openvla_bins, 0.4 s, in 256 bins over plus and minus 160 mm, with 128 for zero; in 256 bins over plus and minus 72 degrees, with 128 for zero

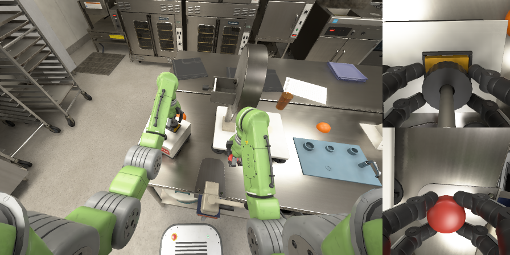R 184 134 661, 0 60 80, 1 80 -60, 15, tips 19 -15 146, 18 15 146, -18 17 145, -18 -17 146. L -94 -21 792, 0 60 80, 54 -67 51, 45, tips 18 31 147, 18 -31 146, -18 -30 146, -18 30 147. Base. Head 0 53. Camera 769, 0 -60 -80

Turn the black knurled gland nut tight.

128 128 128 128 128 128 0 128 128 128 128 128 128 128 128 128 128 128 128 128 128 128 128 80 65 91 128 128 128 128 128 128 128 128 128 128 128 128 128 128 128 128 128
